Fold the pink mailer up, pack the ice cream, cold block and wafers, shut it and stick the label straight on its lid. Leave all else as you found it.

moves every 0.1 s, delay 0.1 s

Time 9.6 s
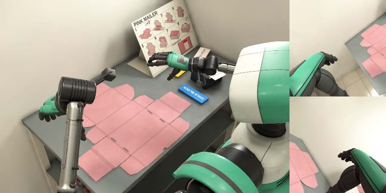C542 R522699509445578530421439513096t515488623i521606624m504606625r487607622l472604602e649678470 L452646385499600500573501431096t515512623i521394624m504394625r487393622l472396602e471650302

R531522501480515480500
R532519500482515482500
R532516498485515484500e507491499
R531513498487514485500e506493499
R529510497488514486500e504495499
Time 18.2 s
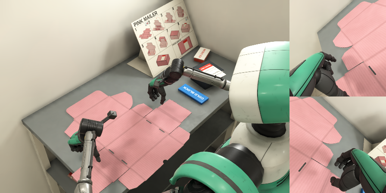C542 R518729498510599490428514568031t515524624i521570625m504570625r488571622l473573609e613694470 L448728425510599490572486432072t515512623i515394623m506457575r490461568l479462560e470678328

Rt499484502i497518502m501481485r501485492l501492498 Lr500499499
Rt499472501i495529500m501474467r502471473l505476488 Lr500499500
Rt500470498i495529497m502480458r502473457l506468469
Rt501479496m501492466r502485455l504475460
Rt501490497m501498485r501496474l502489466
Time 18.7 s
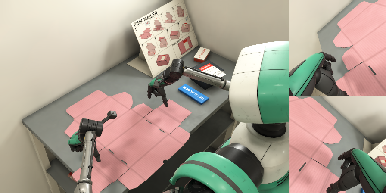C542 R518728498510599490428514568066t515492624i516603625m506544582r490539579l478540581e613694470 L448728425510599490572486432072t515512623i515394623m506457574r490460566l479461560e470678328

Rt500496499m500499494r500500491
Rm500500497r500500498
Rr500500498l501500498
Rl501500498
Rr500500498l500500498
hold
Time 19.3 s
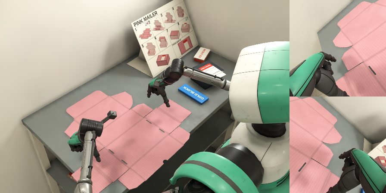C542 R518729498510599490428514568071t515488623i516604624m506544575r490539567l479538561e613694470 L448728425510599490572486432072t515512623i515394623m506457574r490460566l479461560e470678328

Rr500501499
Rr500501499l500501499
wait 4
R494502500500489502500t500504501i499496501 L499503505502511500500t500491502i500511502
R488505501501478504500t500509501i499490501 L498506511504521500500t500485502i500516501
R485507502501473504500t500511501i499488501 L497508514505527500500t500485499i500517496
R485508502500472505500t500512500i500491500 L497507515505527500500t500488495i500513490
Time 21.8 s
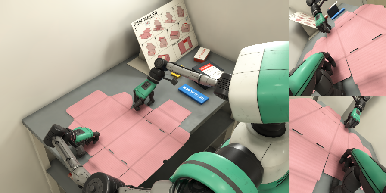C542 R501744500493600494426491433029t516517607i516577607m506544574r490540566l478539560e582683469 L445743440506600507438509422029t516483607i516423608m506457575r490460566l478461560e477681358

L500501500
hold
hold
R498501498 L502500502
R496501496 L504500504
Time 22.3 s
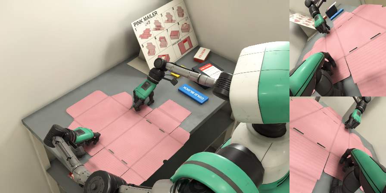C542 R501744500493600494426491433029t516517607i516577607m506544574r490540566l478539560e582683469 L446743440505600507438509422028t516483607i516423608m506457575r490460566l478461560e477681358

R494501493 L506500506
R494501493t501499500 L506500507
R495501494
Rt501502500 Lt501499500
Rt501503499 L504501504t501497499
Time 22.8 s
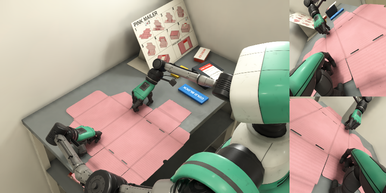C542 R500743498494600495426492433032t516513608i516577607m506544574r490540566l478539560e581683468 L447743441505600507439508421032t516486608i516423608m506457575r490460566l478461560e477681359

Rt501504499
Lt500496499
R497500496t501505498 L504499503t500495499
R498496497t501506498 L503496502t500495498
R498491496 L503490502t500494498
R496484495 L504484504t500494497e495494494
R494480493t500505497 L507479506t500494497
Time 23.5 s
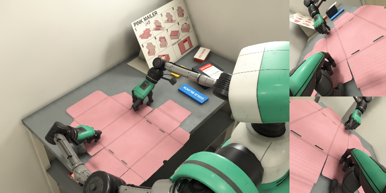C542 R500740498494600494426492433030t517515608i516577607m506544574r490540566l478539560e583684469 L447740441505600506439508421031t516485608i516423608m506457575r490460566l478461560e476681357

R492479490t500506497 L509478509
R489480488 L512480512
R487483485 L515482514t500495497
R485487484t500504498 L516486516
R485491484 L515491516
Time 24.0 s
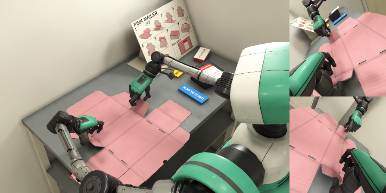C542 R496730494493600495426492433026t516520605i516577607m506544574r490540566l478539560e583683470 L451729446505600507439508421025t516480605i516423608m506457575r490460566l478461560e475678356

R490495492498501500500t500500499 L508495510500499499500
R501498504498503501500t500498500 L495498499501497499500t500502501
R511505517498506502500t500497501 L484504488502494498500t500503501
R517512522498508503500t500496501 L479512481504492497500t500504502
R517520519497510504500t500497501 L482521482504491497500t500503501
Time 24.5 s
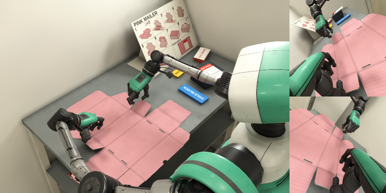C542 R497730497491599492422488439026t516519606i516577607m506544574r490540566l478539560e586684470 L448730444506599510444512418026t516481606i516423608m506457575r490460566l478461560e474679353

R511526513497510505500 L487526489505490497500
R499523503497509505500t500501500e510511496 L497522502505490497500t500499500i500501500m500500499
R486511494497508505500t500504499i500496499m500500499r500500499l501500499 L506511514506491497500t500495499i500505499m500500498r500500498l501500499
R481496487496508507500t500501500i500498500m500500501r500501500l501500500 L512496521507493497500t500498500i500502500m500500499r500500499l501500500
R482484485495508509500t500503500i500497500m500500499l500500499 L514484519509493496500t501495499i501505498m500500498r500500498l500500498
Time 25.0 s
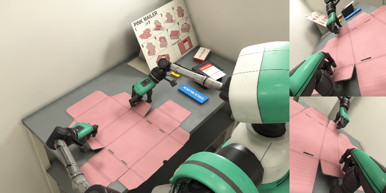C542 R495738497480597488415477452025t516520606i516575607m506544574r490540565l479539559e590690468 L448737447510597520459523412023t516480606i516427607m506457573r490460565l479461559e476685349

R485480485495508511500t501507499i501494499m500500497r500501498l500500498 L514479516511492495500t501501500i500499500m500500501r500500501l500500501e501507487
R483482483495507513500t501511498i501491498r500500497 L516482516513492494500t501501500e503510486
R482489481494507514500t501498500i500501501m500500501r500499501l500500501 L517489518514493495500t500503501l500500501
R481496480494506513500t500495501r500500502 L519497520513494495500
R482503481495505512500t501494501r500500502 L518503520512495496500
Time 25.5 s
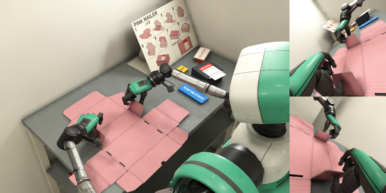C542 R485730488459590483417456466023t516520606i517572607m506544573r490540565l478539559e595698464 L456730457513590542472544415026t516482607i517426607m506456574r490460566l479461560e479691344

R484509484496504511500m500500501 L516510517511496496500
R488515487497502508500 L513515513508497498500t500499500
R491519489499501504500 L511519509504499499500
R493518492 L507517506
R496513496t501501500 L503513503
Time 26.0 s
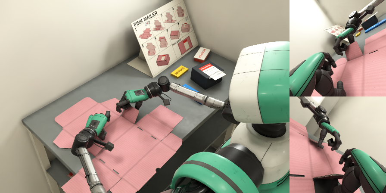C542 R479737482449584481421445471027t517517607i517574608m506544574r490541566l478539560e592703457 L462737463515584552476554419025t516481607i517426607m506456574r490460566l478461560e485698348

R499506499 L501507501
R500505499t501502499
R501499501500499499500 L499500499
R503488504500499497500 L496489497498501500500t501500500
R507479509502498494500 L491481492495503501500
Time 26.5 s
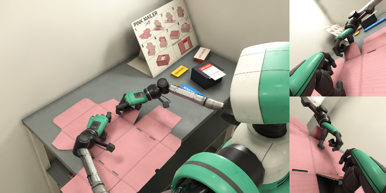C542 R479737482451585481421447470025t517519606i517574608m506544574r490541566l478539560e592702458 L462736463515585551476553418025t516481607i517426607m506456574r490460566l478461560e484697347

R512476513504496492500t500501500 L487476487492505503500
R518479516504495490500 L485480481490505504500e481476495
R521481520504495490500 L481481479490505504500e482476494
R525479515504494491500t499497501i500503500 L486480474490506504500t499503500i499497500
R531477504504493492500 L498477468491507504500
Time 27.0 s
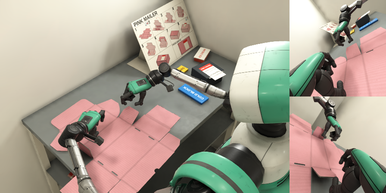C542 R489727490465592484416462461025t517519606i517575608m506544574r490541566l478539560e595695466 L454726453513593535466538414025t517481607i516425607m506456574r490460566l478461560e476687344

R538478498504492492500 L504478461492508504500
R544487502504492493500 L499487455493508504500t500501500
R547496510504492493500e528491511 L492496453493509503500
R547503515504491492500 L487502453493509503500
R546504517504491492500 L485504454493509504500
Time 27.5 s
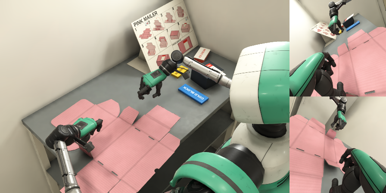C542 R511721493479597488419476447029t516516607i517577608m506544574r490541566l478539560e609691472 L452721431510597522452524415029t516483607i516423607m506456574r490460566l478461560e472681329

R546505517504491493500 L485506453492508504500
R546508515504491493500 L487509453492508504500
R545514512504492493500 L490514454493509504500
R542523508503493494500 L494522458494507503500
R538530504502496496500 L498530462496504501500e504498477
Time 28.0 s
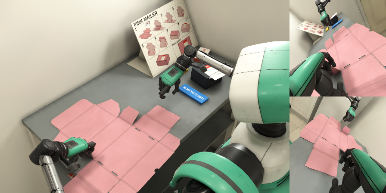C542 R533727501491599493425489435029t516516607i517577608m506544574r490541566l478539560e620689474 L447727408505599509440510421029t516483607i516423607m506456574r490460566l478461560e472679318

R529527501 L501528471
R515515500 L501515485
L500504496
hold
hold
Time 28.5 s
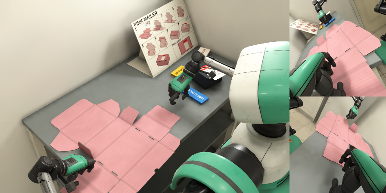C542 R541735501493600494426491434029t516516607i517577608m506544574r490541566l478539560e625690472 L447734400506600507439509421029t516483607i516423607m506456574r490460566l478461560e473679313

hold
hold
R481498496500500501500 L511490515499497501500
R461497492499501502500 L522481530499493501500
R449497489498502503500 L528477541499490501500
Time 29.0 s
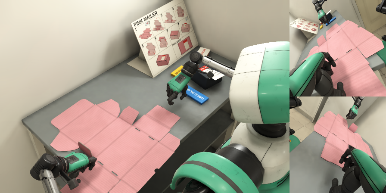C542 R534734499492599493426489434029t516516607i517577608m506544574r490541566l478539560e620691472 L451730406504600506442508419029t516483607i516423607m506456574r490460566l478461560e473678314

R450498489497503503500 L526482542498490501500
R451497489498502503500 L522491546498490501500
R451496490498502503500 L516501548499490500500
R451496490498502503500 L511509550499490500500
R450497489498503503500 L508515549499490501500
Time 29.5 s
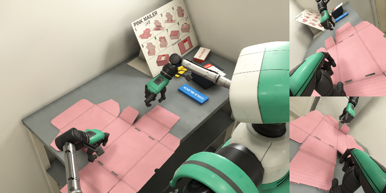C542 R509733494487599489424483437029t516516607i517577608m506544574r490541566l478539560e599691471 L460728429503600504458505410029t516483607i516423607m506456574r490460566l478461560e472682328

R450499489498502504500 L507525542499490502500e505509534
R452502490498502504500 L505534531499490502500e507510525
R460515491498502503500 L503536517499490501500e507511513
R468527491499503503500t500502500 L501531507500490501500e506510504
R477524489499504502500i500499500 L499519500
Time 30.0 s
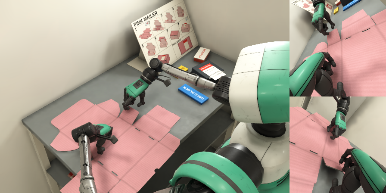C542 R487738489482597485423477441029t516517607i517577608m506544574r490541566l478539560e579686465 L462742443501600502474502404029t516483607i516423607m506456574r490460566l478461560e475687340

R482510488500505501500t500502499i500498500 L500507499
R488497492501505500500t500503499i500497499l501500499
R492490494501505500500t500501500i500498500l501500500 L500505499499500500500
R492483493499506503500t500503499i500497499m500500499l500500499
R489480488496507508500t500499500i500500501m500499500l500500501
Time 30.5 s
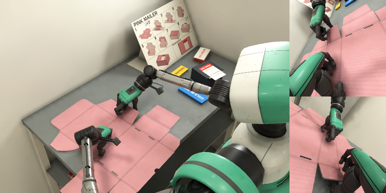C542 R480736484479597487418475448024t516520607i517574607m506544574r490540566l479539559e579689463 L462743443500600502476502403028t516483606i516423607m506456574r490460566l478461560e475686340

R486481484494508511500m500499500e515516497 Lt501502501
R484486482493508513500i500501500m500500501e512517495
R482493480493506513500
R482500480494505512500
R484507481495504511500
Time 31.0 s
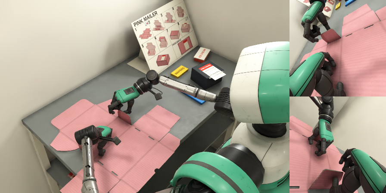C542 R472730474458589480420454462026t516518607i517574607m506544575r490540566l479539560e584697459 L462743443500600502476502403029t516483607i516423607m506456574r490460566l478461560e475687340

R487512484496503509500t501501500l500500499
R490517487497502506500
R492519491
R495517495
R497512498
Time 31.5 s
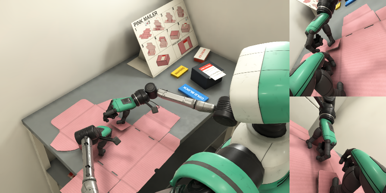C542 R467737469450584478424445466025t517519607i517574607m506544575r490540566l479539559e582701453 L462743443500600502476502403029t516483607i516423607m506456574r490460566l478461560e475686340

R499510498
R499511499 L499502499501500499500t501499500i500502501
R499511499 L497483498503501498500t501496499i500503500r500500499
L494461497505502498500t502491498i501507498m500500497r500500497l501500498
R499511498 L487447495507502498500t501487497i502511496l501500497
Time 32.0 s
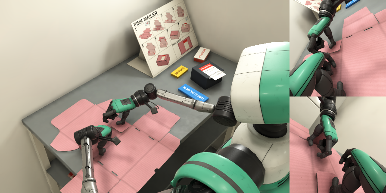C542 R467737469451585479423447466025t517519606i517574607m506544575r490540566l479539559e581700454 L462736442501600506475506403023t516480606i516426607m506456574r490460565l479461559e474685338

L480451491507503497500t500501500i500499500m500500501r500500501l501500500
L466468483507503497500m500500502l500500502
L453485477507503497500t500508502l500500502
L447498474507502497500
L449505476507502497500
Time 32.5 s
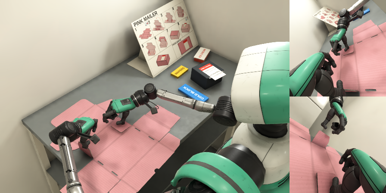C542 R467737469451585479422447466025t517519606i517574607m506544575r490540566l479539559e581700454 L445721434505598518471519406025t516480606i516425607m506456574r490460566l479461560e472681331

L466525485507502497500e503506504
Rt501500499 L485543496506502498500
L501540506503502499500
L507523512501501500500
L508505514502499499500
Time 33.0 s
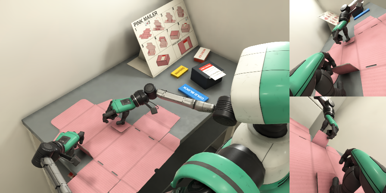C542 R467737469451585479423447466024t516520606i517574607m506544575r490540566l479539559e581700454 L438732432509596527468529409025t517481607i516425607m506457572r490460566l479461560e474686335

Rt502499500 L510501513503498498500m500500502
Rt503499500 L512496515507495497500
L514491519511494496500m500500501
Rt504499500 L515493520513493496500
L515500521512494496500
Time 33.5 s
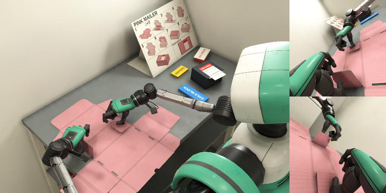C542 R466737469451585479423447466024t517520606i517574607m506544575r490540566l479539559e581700454 L445730440510591541477542412026t517481607i516425607m506456575r490460566l479461560e477691333

Rt504498500 L514508519511496497500
L512513517510497498500
L509517513506498499500m500500499
L507519510e507508508
L504516506e503504506
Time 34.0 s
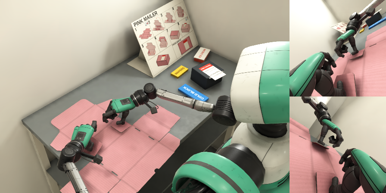C542 R466737469451585479423447465025t518519606i517574607m506544575r490540566l479539559e581700454 L450735448511584553482554418026t516481607i516425607m506456574r490460566l479461560e483698336

Rt504498501 L501512503t500500499e502502504
hold
R499509498498500501500t504498501 L499506501
R501499501499499499500t504499500 L497497499499501499500t501501500
R505487504500498497500t503499500 L495487495497502500500
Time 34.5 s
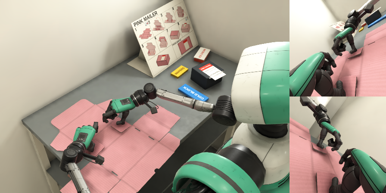C542 R467737469453585479422448465025t519519606i517574607m506544575r490540566l479539559e581699454 L451736448511585552482553417025t516480606i516425607m506456574r490460566l479461560e482697336

R509479511502497495500 L490479489494504501500t502501501
R514477516504496492500t501499500 L487478483491505503500
R518480520504495491500t497500500 L484480479490505503500t500500501
R521481520504495491500t495498500i499503500 L484482476490505503500t498502500i499498500
R528479512504494492500 L493479470491506503500
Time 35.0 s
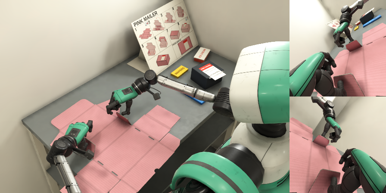C542 R474727477465592481419460456026t519518606i516575607m506544575r490540566l479539559e583693462 L444727440510592538474540412026t517481607i516425607m506456574r490460566l479461560e476689333

R535476502505493493500 L504476465492508503500t499502500
R542483502505491493500t499500500 L506482458492509503500e492482469
R546492509505491493500 L500492454492509504500
R546500516505491493500 L493500452492508503500
R545503519505492493500e525492513 L489504453493508503500
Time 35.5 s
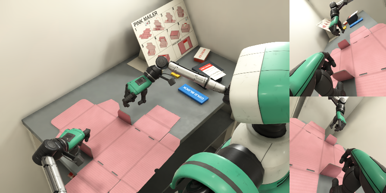C542 R495721481478597486422475442029t516517607i516577607m506544575r490540566l479539559e596692469 L444720418509597524460525412029t516483607i516423607m506456574r490460566l479461560e473681319

R545506520504492492500 L488505452493509503500
R545507520504491493500 L489507452492509503500
R544511517504491493500 L492511453492509503500
R543517513505492493500 L495518455492508503500
R540526508503494495500 L499527459495505502500
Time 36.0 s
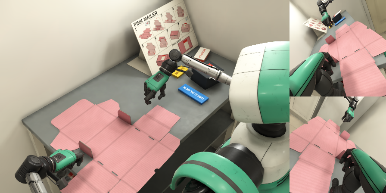C542 R517726491491599492429488430029t516517607i516577607m506544575r490540566l479539559e608689473 L440725394506599510446511416029t516483607i516423607m506456574r490460566l479461560e474676309

R535531505501497497500 L502531465497502501500
R521522502 L502522478
R508509501 L501509492
hold
hold
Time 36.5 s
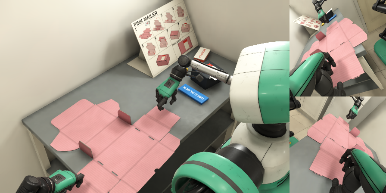C542 R527734492494600493431491429029t516517607i516577607m506544575r490540566l479539559e615691472 L440734385505600507445509417029t516483607i516423607m506456574r490460566l479461560e476676303

hold
R500513499 L501512501
R500526498 L501524501
R500528498 L501526501
R499518500501500500500 L500517501
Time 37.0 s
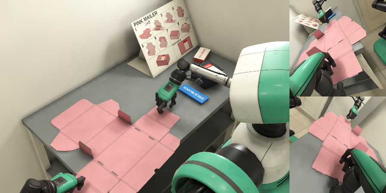C542 R527742492494600493431491429029t516517607i516577607m506544575r490540566l479539559e614694471 L440741385505600507445509417029t516483607i516423607m506456574r490460566l479461560e476679305

R500509500 L501509500
R500503499 L501503500
hold
Rt501499500
hold
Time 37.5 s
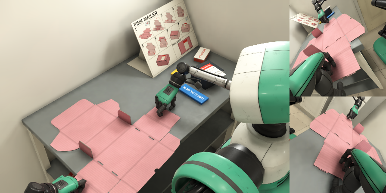C542 R527744492494600494431492428028t515517606i516577607m506544575r490540566l479539559e614694470 L440743385505600507445509417029t516483607i516423607m506456574r490460566l479461560e477680306

hold
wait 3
R496501495 L503499505e498497501
R494500491 L507499510500501500500
R500500495499501500500 L509499516
R511500505499502500500t500499500 L510500518500502500500
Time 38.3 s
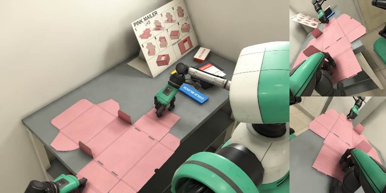C542 R525744490494600494431492428029t516516607i516577607m506544575r490540566l479539559e614694470 L442743387505600507444508418029t516484607i516423607m506456574r490460566l479461560e476679307

R517501510500503501500 L511499521500503500500
R518501510500503501500 L511499521500503500500
R518501510 L510499521501503500500t500498499
R518501510499502500500t501501500 L511500521501503500500
R518501510499503500500 L511500521500503500500t500497499
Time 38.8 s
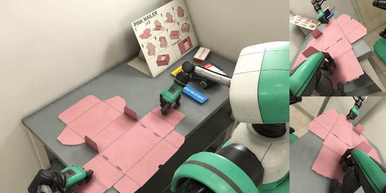C542 R534744495494600494428491431030t516515607i516577607m506544575r490540566l479539559e621693470 L446743397505600507440509420031t516485607i516423607m506456574r490460566l479461560e475682313

R517501510500503500500 L510500521500503500500
R511501506 L507500515i500500501
Rt500502499 Lt499497498
R500501499499500500500
Lt499496498
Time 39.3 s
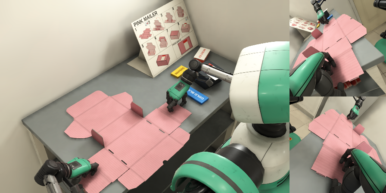C542 R539744498493600495426492434029t516516607i516577607m506544575r490540566l479539559e624693470 L448743403505600507438508422030t516484607i516423608m506456574r490460566l479461560e475684317

hold
R499500500 L502501501
R501501501 L501501500
R500501500
R497500497 L504500504
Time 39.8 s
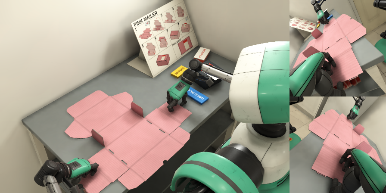C542 R540744499494600494426491434028t516517606i516577607m506544575r490540566l479539559e624693470 L448743402505600507438508422028t516482606i516423608m506456574r490460566l479461560e475684317

R495500495 L505500505t500499499i500500499
Rt500501500 L505500505t500499499
R496501496
hold
Rt500503499 Li500500501
